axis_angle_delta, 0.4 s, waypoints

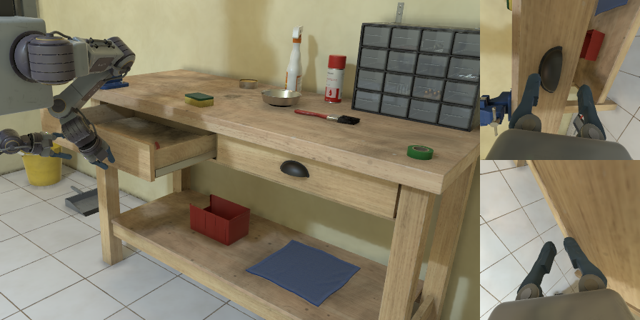R 285 -51 748, 64 16 -75, 77 -21 61, 12. L 264 121 766, 94 -22 -25, -24 6 -97, 56. Base. Camera -504 -1165 1244, 75 57 -34, 61 -79 4

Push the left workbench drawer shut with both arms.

right position: 2.0 0.0 0.0
left position: 3.0 -0.4 0.2; rotation: -0.95 -0.15 -0.26 0.1
base: 0.0 0.0 0.0
